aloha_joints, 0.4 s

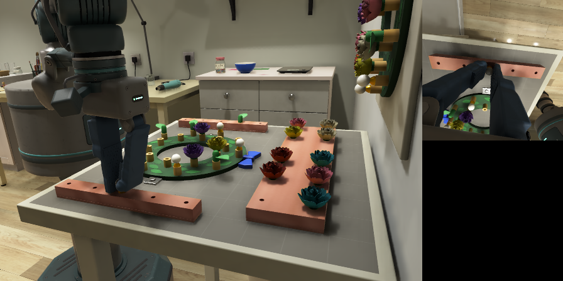R joints 31 54 76 0 50 -121, 600 -342 834, 0 0 -100, -100 0 0, 13. Torso joints 165. Camera 942 -617 1024, -52 80 -31, 84 53 -5
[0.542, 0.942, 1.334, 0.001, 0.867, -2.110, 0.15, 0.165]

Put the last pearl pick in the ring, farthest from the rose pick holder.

[0.537, 0.884, 1.363, 0.001, 0.896, -2.105, 0.09, 0.165]
